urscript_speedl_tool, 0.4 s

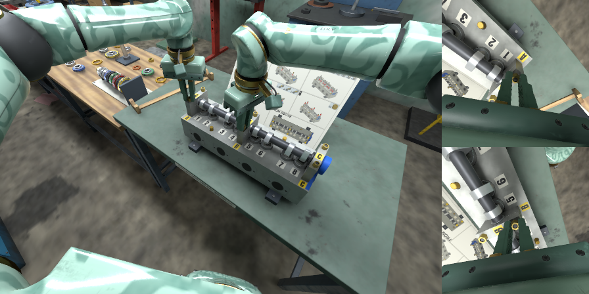R 62 349 351, -1 100 0, -76 -1 -65, 12. L -101 349 474, 0 100 0, -99 0 14, 12. Base. Head 12 52. Camera 532, 0 79 61, 100 0 0

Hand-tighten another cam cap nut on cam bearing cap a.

speedl(in_tool([0.000, -0.001, 0.000, 0.00, 0.01, -0.86]), a=5) # right
rq_move(192) # right
speedl(in_tool([0.001, 0.002, 0.000, 0.00, 0.00, 2.08]), a=5) # left
rq_move(254) # left
set_base([0.000, 0.000, 0.000])
set_head([0.00, 0.00])
